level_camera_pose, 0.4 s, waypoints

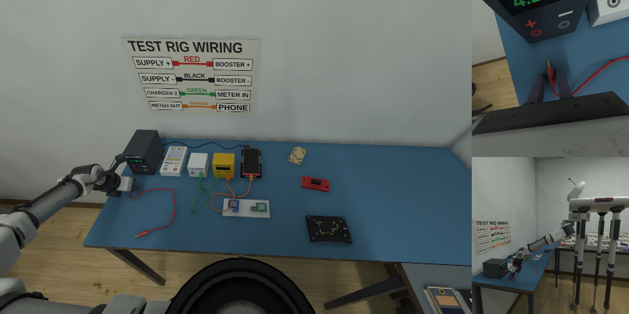R -409 650 433, 3 90 43, 100 0 -7, 24. Base. Camera 666, 0 74 68, 100 0 0
R398663358503590543600500493024 B500500500

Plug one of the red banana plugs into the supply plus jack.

R398663358503590543600500494000 B501499500
